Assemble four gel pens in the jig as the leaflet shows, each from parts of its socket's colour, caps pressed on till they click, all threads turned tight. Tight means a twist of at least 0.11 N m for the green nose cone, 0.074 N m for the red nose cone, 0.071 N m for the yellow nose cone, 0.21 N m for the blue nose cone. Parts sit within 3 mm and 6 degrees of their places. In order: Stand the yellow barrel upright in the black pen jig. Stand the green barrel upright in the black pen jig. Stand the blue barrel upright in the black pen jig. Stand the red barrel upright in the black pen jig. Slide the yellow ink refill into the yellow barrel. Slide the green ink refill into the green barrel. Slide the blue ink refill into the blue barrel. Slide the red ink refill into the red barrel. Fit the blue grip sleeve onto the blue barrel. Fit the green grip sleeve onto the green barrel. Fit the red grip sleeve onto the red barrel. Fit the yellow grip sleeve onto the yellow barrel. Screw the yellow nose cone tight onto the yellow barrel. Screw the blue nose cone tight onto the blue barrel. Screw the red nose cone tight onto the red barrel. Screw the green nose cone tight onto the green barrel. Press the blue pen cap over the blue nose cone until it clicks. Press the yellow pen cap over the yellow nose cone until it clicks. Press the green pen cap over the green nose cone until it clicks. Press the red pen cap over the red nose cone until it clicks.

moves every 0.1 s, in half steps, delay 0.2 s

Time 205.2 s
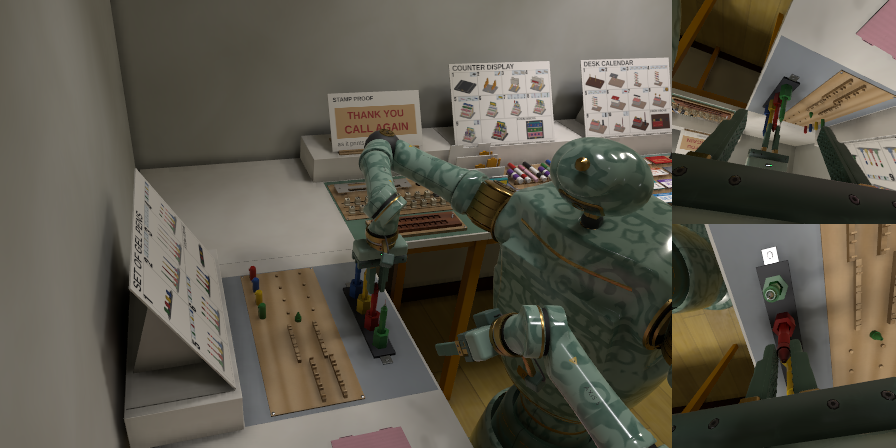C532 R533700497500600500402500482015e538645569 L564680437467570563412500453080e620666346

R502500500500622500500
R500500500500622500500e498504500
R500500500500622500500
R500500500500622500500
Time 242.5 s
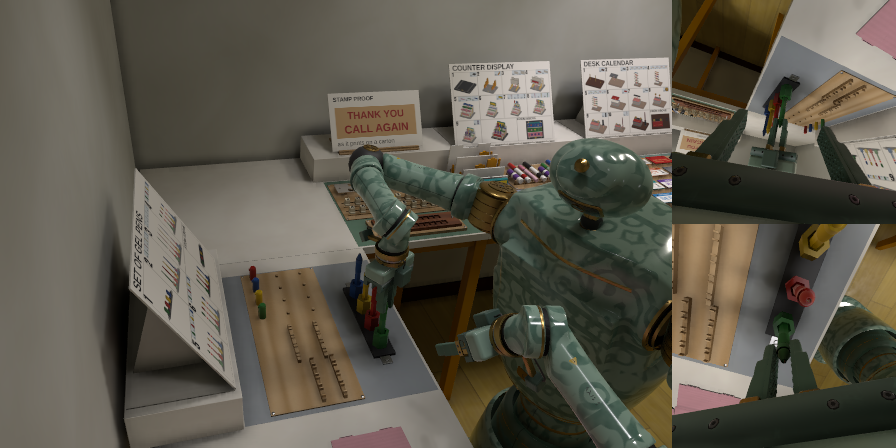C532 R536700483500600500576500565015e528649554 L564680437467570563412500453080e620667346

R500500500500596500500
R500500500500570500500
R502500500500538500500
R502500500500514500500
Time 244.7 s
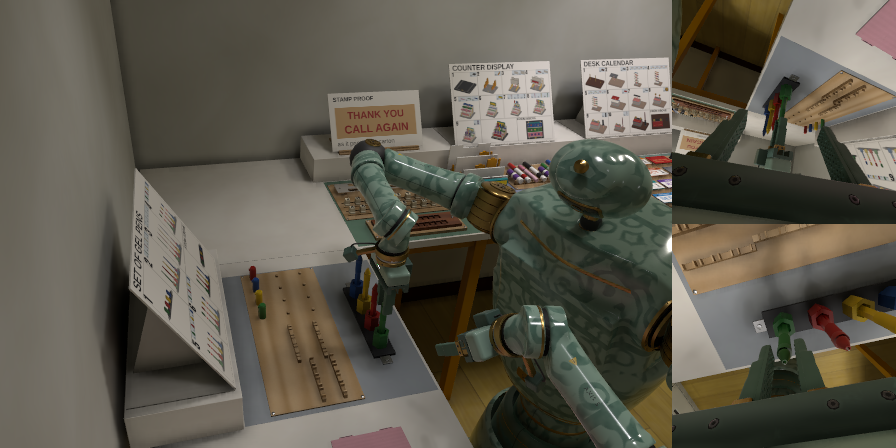C532 R536700483499600501465499594024e528645554 L564680437467570563412500453080e620667346

R500498500500378500500
R502500500500380500500
R502498500500380500500
R500498500500380498500e504484501 Le500502500
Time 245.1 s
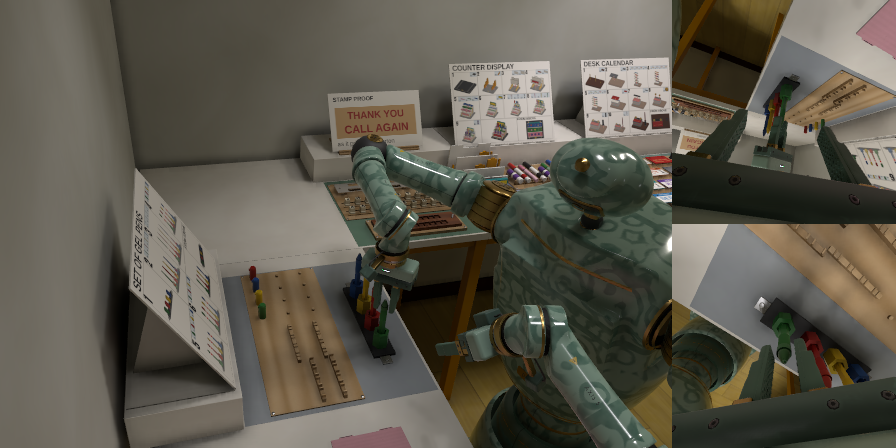C532 R536700483499600501405499532024e529642554 L564680437467570563412500453080e620667346

R500498500500380498500
R500498500500378500500
R502498500500378500500
R502500502500380500500
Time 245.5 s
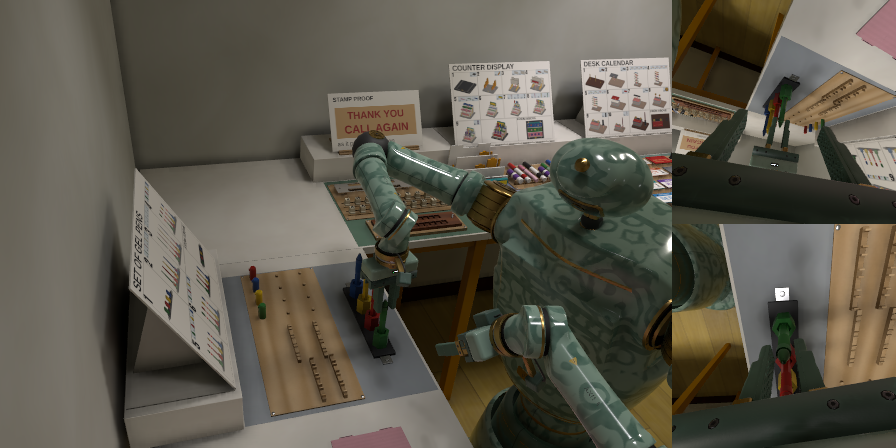C532 R536700483500600501414500449024e529639554 L564680437467570563412500453080e620667346

R502498502500380500500e506482501
R500498500500380500500
R500498500500380500500
R500500500500382500500
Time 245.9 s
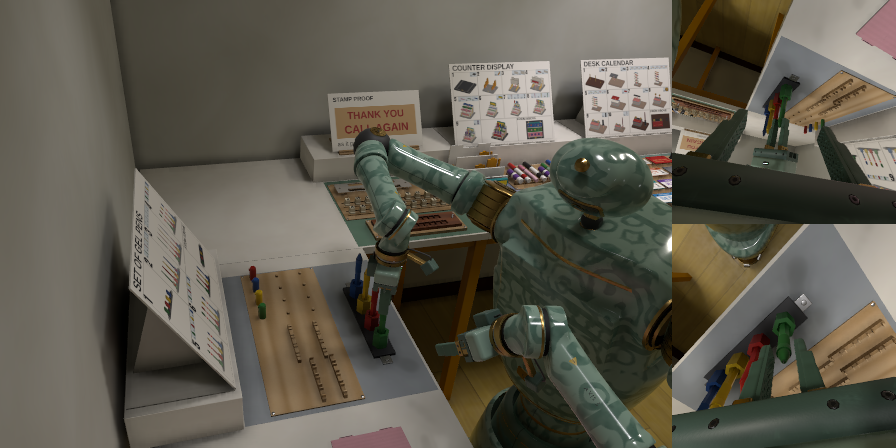C532 R536700483499600500485500401024e530637554 L564680437467570563412500453080e620667346

R502500500500404500500
R502498500502430500487
R500498500502462500500
R500498500
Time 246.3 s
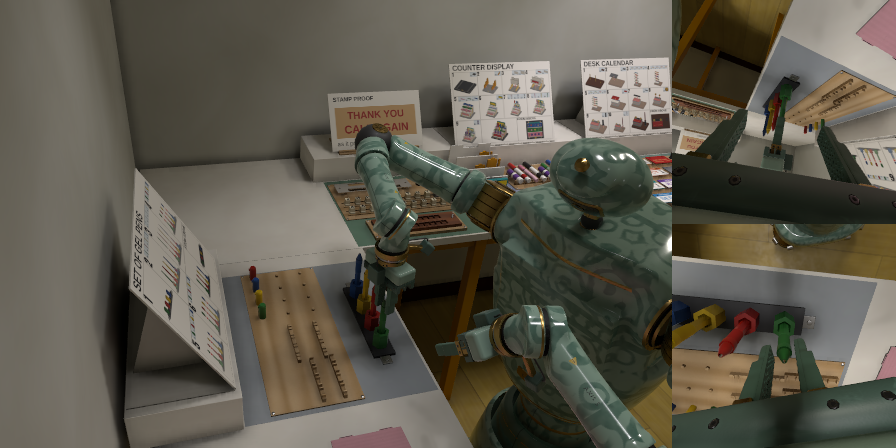C532 R536700483500600500561500421024e530635554 L564680437467570563412500453080e620667346

hold
R500498500500504500496
R500498500500524500500
R500498500500550502500
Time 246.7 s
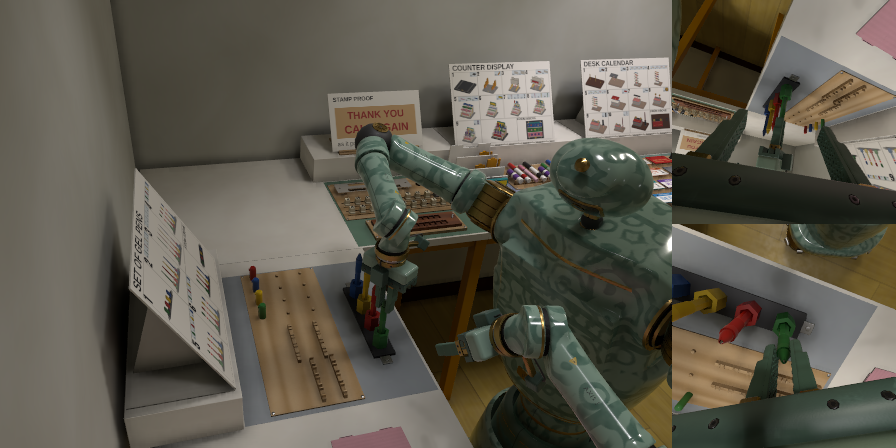C532 R536700483500600500574501432015e530634554 L564680437467570563412500453080e620667346

R502500500500582502500
R502500500500606500505e499504504
R500500502498618500500
R500500500500620500500
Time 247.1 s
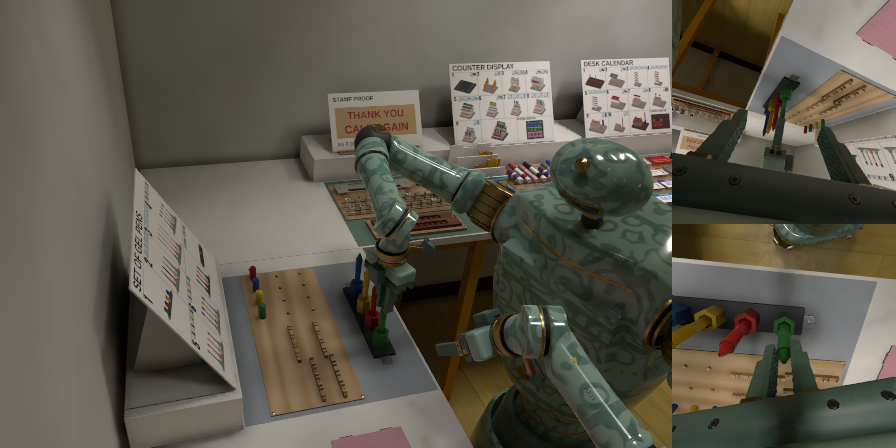C532 R536700483499600501546501411015e530635554 L564680437467570563412500453080e620667346

R502500500500620500500
R502500500500620502500
R500500500500622502500
R500500500500622500500
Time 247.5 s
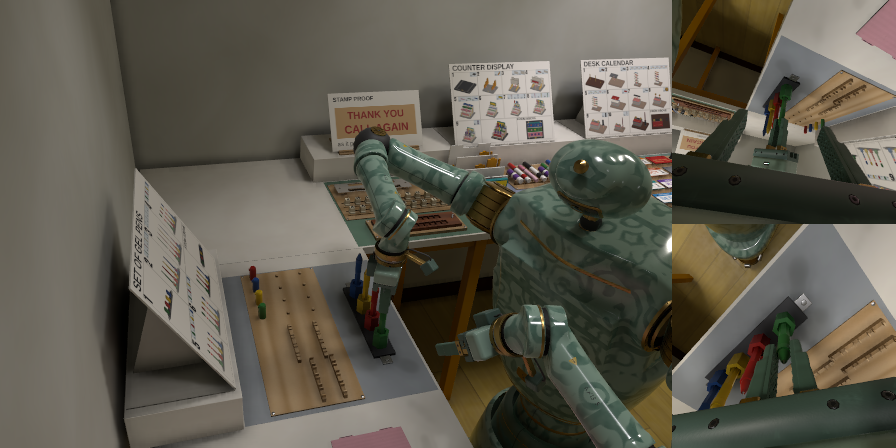C532 R536700483500600501463500407015e530637554 L564680437467570563412500453080e620667346

R500500500498622500500e500508502
R500500500498620502500
R502500500500620502500
R502500500500620500500
